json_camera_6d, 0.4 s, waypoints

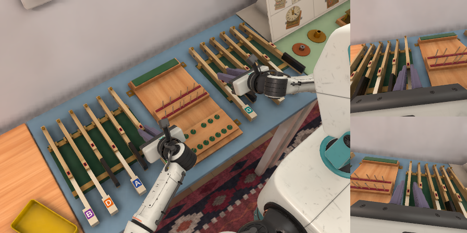R 179 -153 1166, -44 -25 86, 84 -46 29, 30. L -103 48 1086, -47 -23 85, 81 -50 31, 13. Base. Camera 1870, 0 -53 -85
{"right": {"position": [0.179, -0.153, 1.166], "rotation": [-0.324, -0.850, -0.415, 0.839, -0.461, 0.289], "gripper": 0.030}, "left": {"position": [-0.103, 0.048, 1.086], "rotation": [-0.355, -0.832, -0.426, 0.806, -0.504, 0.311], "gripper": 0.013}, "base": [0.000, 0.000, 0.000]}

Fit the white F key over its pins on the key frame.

{"right": {"position": [0.179, -0.153, 1.166], "rotation": [-0.324, -0.850, -0.415, 0.839, -0.461, 0.289], "gripper": 0.030}, "left": {"position": [-0.080, 0.004, 1.044], "rotation": [-0.352, -0.834, -0.424, 0.811, -0.498, 0.306], "gripper": 0.000}, "base": [0.000, 0.000, 0.000]}
